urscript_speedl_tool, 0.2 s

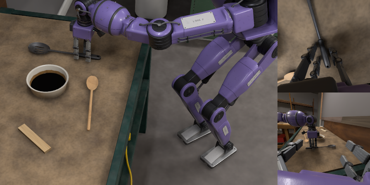R -158 1100 1859, -43 7 -90, -89 12 43, 128. L -195 1283 1572, -7 100 2, 22 0 98, 40. Camera 1307, 2 69 72, 100 -3 0

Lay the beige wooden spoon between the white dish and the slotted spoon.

speedl(in_tool([0.000, 0.000, 0.000, 0.00, 0.00, 0.00]), a=5) # right
rq_move(0) # right
speedl(in_tool([0.001, -0.008, -0.090, 0.00, 0.00, 0.00]), a=5) # left
rq_move(175) # left
